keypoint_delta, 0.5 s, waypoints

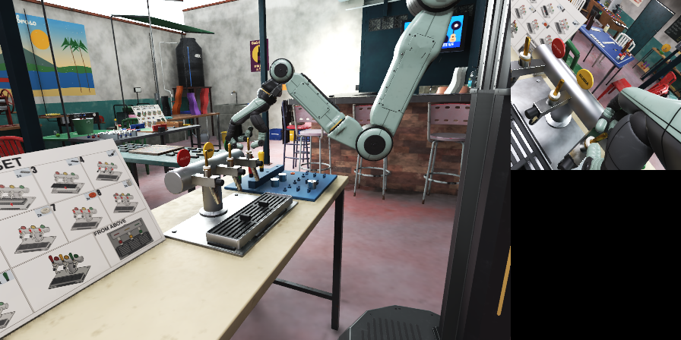R -32 177 941, 4 100 -1, -99 4 16, 10, tips 23 35 129, 24 77 130, 7 52 89, -13 48 80. Base. Camera 1149, -1 25 97, 100 4 0

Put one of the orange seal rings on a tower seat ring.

R525457524486503505477498506t500499500i500500500m500500500r500500500 B500500500
